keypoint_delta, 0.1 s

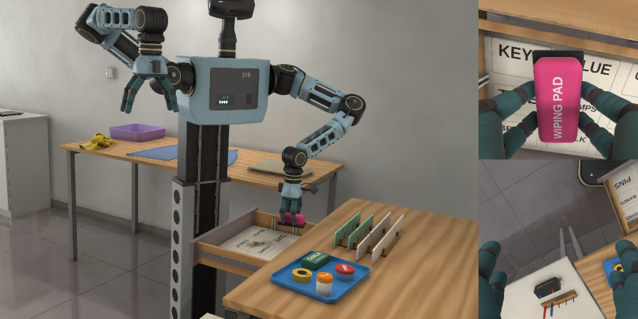R -228 158 1298, 0 100 0, 85 0 52, 112, tips 19 -66 131, 19 66 131, -19 66 131, -19 -66 131. L 206 569 1646, 1 100 1, -34 1 -94, 33, tips 19 24 130, 19 -25 131, -19 -25 131, -19 25 131. Base. Camera 1411, 1 22 98, 100 -5 0

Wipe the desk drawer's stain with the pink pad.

R499500500501500500501500500 L436529483501500513497501483t500478491i500533484m500533484r500468485 B500500500
